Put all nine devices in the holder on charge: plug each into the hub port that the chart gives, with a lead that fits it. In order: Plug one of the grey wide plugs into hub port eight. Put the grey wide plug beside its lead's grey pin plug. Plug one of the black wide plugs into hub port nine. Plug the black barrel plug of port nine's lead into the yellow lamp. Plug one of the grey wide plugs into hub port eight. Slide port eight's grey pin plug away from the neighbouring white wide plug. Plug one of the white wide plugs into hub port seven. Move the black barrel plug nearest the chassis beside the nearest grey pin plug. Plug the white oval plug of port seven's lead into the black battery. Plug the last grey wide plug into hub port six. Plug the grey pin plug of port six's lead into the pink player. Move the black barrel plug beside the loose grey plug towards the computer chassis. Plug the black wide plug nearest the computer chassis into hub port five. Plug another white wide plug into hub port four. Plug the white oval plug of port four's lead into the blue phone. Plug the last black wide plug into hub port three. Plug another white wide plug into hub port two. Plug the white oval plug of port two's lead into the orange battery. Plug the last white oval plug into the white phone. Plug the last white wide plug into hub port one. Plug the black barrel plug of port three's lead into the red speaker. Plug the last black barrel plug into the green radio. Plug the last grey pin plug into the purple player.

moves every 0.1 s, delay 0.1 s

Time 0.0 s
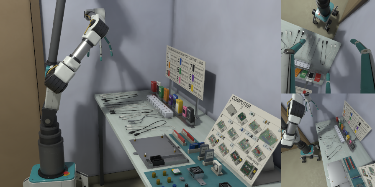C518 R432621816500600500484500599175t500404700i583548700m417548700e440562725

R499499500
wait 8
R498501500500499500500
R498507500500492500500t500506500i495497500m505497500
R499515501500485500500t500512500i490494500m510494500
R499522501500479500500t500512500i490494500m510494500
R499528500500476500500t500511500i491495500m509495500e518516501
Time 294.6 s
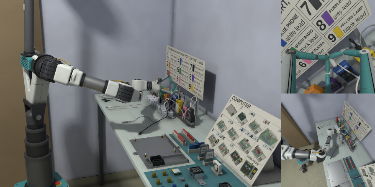C518 R568663769595514529496594467003t500497666i510505667m492503666e479636661

R502502502
R502501500
R502499497
R502498496
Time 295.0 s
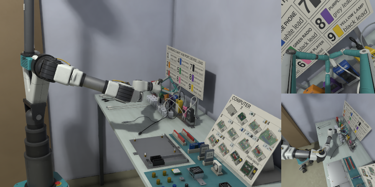C518 R569665770595514529496594467003t500497666i510505667m492503666e479637662

R503498495
R502498496
R503498496
R502498496
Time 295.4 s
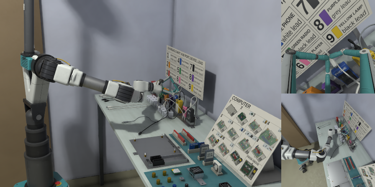C518 R570664768595514529496594467003t500497666i510505667m492503666e479637661

R502498496
R502498496
hold
R499498500
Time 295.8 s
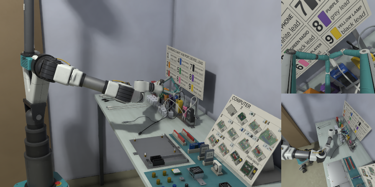C518 R571664767595514529496594467003t500497666i510505667m492503666e479636660

R496499502
R495499504
R495499504
hold
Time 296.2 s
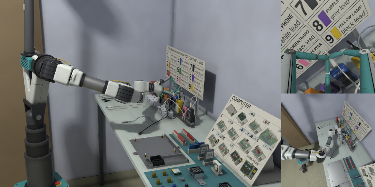C518 R571665767595514529496594467003t500497666i510505667m492503666e479637660

R498500502
R498501501
R498502501
R498502500t500502499i494497498m505499498
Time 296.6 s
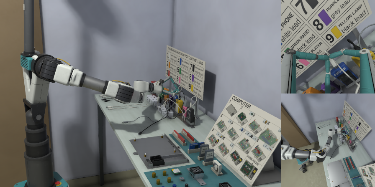C518 R571665768595514529496594467003t500497666i510505667m492503666e479637661

hold
hold
hold
hold
R497500500497500504500
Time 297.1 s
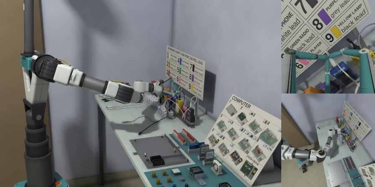C518 R571665768595514529496594467003t500497667i510504667m492502667e479637661

R495500501494501508500
R494500501491501511500
R493500502490501512500
R492501502490501513500t500503498i493497496
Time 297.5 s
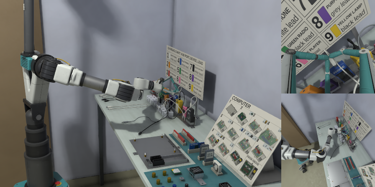C518 R570666768593524527488591461003t500497666i511504668m492502667e480635661

R492501502490502513500i492497496m506499497
R493502502489502514500
R494502501490502513500
R495504500492501510500
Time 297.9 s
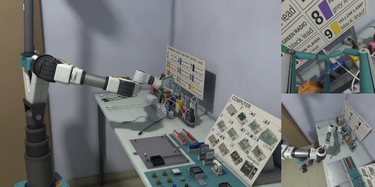C518 R568667768589540522475583451003t500496666i512503668m492501666e481630664

R496506499
R497508499
R498509498
R499510498
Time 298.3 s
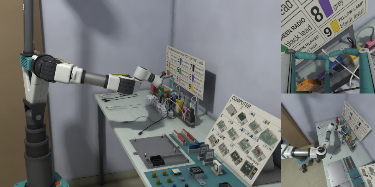C518 R567668768586547519469579447004t500496666i513501668m492501666e481628666

R499510498t500504498
R499511499
R499512499
hold
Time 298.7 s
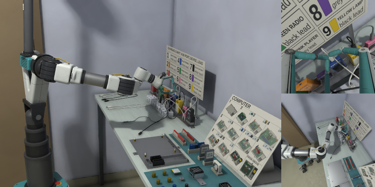C518 R567669768586547519469579447005t500495666i513499668m492501666e481628666

hold
hold
R499504500i491500496
R499500501t500500499i494501497m502502499
Rt500493501i499504499m497506501
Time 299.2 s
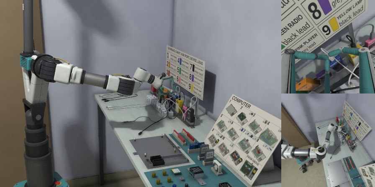C518 R566670768586547519469579447005t500495666i514499668m492501666e481629666

Rt500487501i503506500m493508501
R498499500t500487502i502510500m492507501
R498498500i502511502
R497498499i502509502m498501501
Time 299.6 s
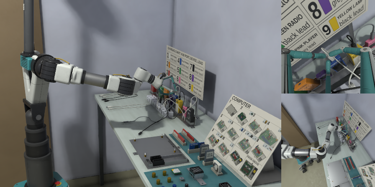C518 R566670768586547519469579447020t500484667i516501666m486508667e481629666

R497499498t500501500i501509502
R495499498t500501500i500509502
R494497498i499506501
R491493499i499499500
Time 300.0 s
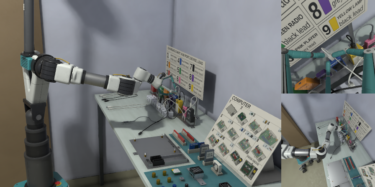C518 R566670768586547519468579447025t500482667i517512668m484509668e481629666

R490492498i499496499
R488492498
R486491497i499498500e501495493
R484490496
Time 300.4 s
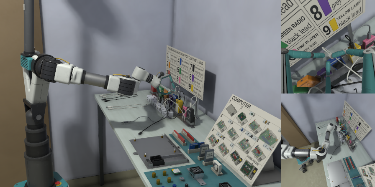C518 R563669767586547519469579447024t500482667i516510667m484509668e482628665

R482489497
R482484498
R479479501
R469476506499500501500
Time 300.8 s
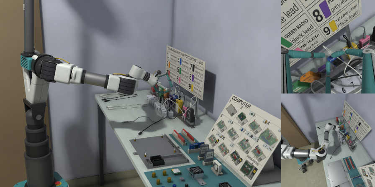C518 R558665766586547519469579447023t500482667i515509668m484509668e482626662

R457478512499499503500
R446484517497499509500
R440492519495499514500
R438499520493499519500
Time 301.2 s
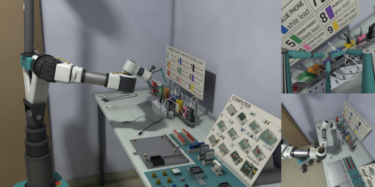C518 R546659769584550520467577446023t500482667i515509668m484509668e482624664

R439505519491498521500
R443509518491497522500
R446511517490496522500
R449514516491496523500
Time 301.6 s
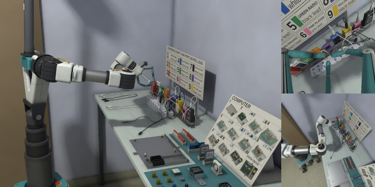C518 R526661775571568516452564439023t500482667i515509668m484509668e482622673

R451515516491495523500
R453517515491495523500
R453518515492495523500
R453519515492495523500e493500525
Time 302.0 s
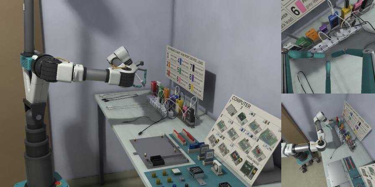C518 R509668780551585512442544431023t500482667i515509668m484509668e480621682

R453521515492494523500
R452523516493494522500
R450527517493494522500
R449531518494494522500
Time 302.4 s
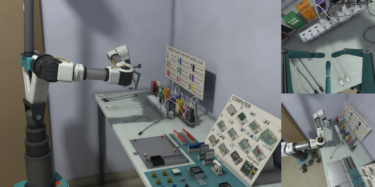C518 R493676785527596506438522425023t500482667i515509668m484509668e478621690

R449533519495494520500
R452534519496495516500
R456532518498496510500
R466527516499497505500
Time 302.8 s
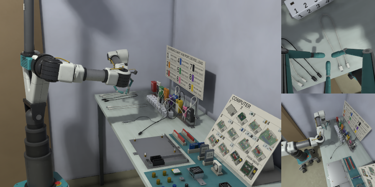C518 R475687791504600501440503420023t500482667i515509668m484509668e473627699

R475521513
R486512508
R492506504
hold
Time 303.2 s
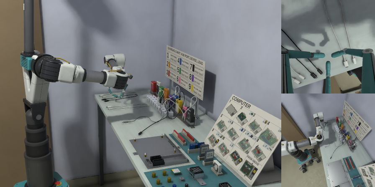C518 R466695795500600500442500418023t500482667i515509668m484509668e470631704

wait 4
R499499500
hold
hold
hold
R499499500 B501504500
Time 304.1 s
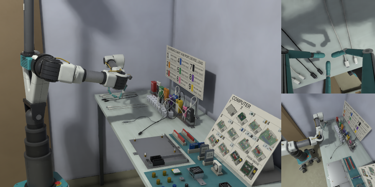C518 R465695796500600500442500418023t500482667i515509668m484509668e470632704

B505515500
R499500501 B511530500
B516543500
B518550500
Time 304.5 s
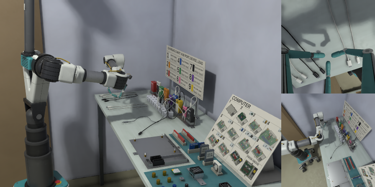C518 R465695800499600501442500418023t500482667i515509668m484509668e468632711

B517548500
R498498500 B514538499
B509523500
hold
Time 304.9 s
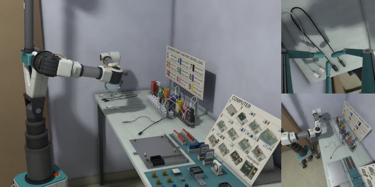C518 R456696824500600499442500418023t500482667i515509668m484509668e461631731

hold
hold
hold
hold
